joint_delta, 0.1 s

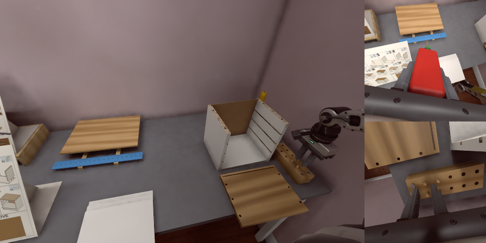R joints 93 96 -124 79 -84 60 -96, 264 -619 858, 0 0 -100, 97 -23 0, 22. L joints 122 76 -95 107 -71 78 -5, 448 294 1213, 43 -37 -82, -65 -76 0, 42. Torso joints 468. Base. Head -25 39. Camera 118 -36 1352, 71 -33 -63, -42 -91 0

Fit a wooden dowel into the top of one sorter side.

R496498497501499494501500 L501501501501500500500490 E500500
